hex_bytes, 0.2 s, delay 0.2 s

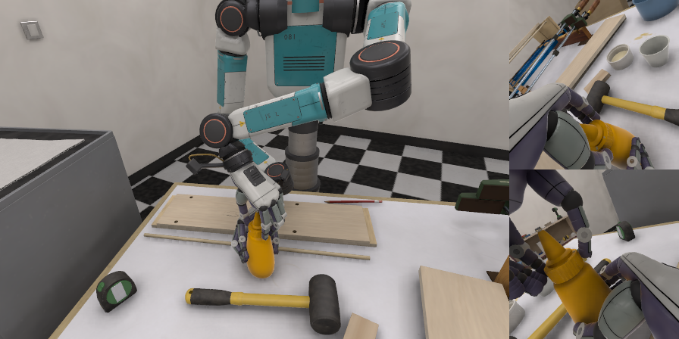R -15 496 475, 21 42 -88, -97 0 -23, 53, tips 15 13 123, 22 80 123, 4 82 123, -12 84 120, -28 78 107. L -15 419 471, 0 100 0, -72 0 69, 42, tips 15 -17 122, 21 -73 123, 4 -76 122, -13 -75 120, -28 -79 107. Camera 555, -3 50 86, 100 5 0

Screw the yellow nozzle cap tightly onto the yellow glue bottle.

80080080080080080096380080080080080080080080080080080080080080080080080080080080080099880081C8018007E480180081F80080083280080082F802
